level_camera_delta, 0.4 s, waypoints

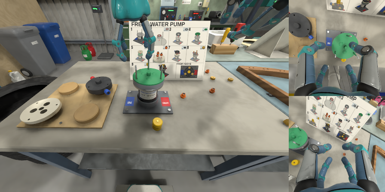R 219 26 287, -10 71 70, 94 29 -16, 40, tips 0 -27 123, 27 0 123, 0 27 123, -27 0 123. L -25 89 296, 5 99 16, 64 -15 75, 80, tips 0 48 124, 46 0 124, 0 -46 123, -46 0 124. Base. Head 1 42. Camera 312, 0 67 74, 100 0 0

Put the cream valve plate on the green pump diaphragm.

R500500500500500500501t500501500i500500500m500500500r500500500 L400504479539474480546t500525499i525500500m500475500r474500500 B500500500
